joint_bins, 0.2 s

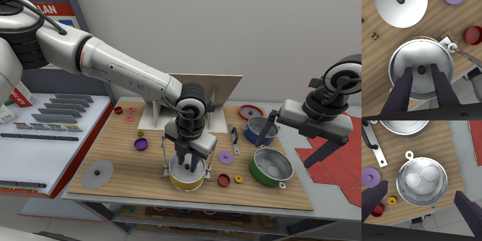R joints 118 43 -125 102 -72 72 -111, 465 -232 140, 0 0 -100, -32 -95 0, 128. L joints 108 18 -117 107 -79 65 62, 391 49 86, 0 0 -100, -37 -93 0, 36. Torso joints 360. Base. Head 13 45. Camera 150 18 531, 69 15 -71, 22 -98 0

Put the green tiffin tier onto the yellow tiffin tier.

125 129 131 128 126 130 177 255 143 131 136 129 145 138 122 71 127 128 128 128 128 128
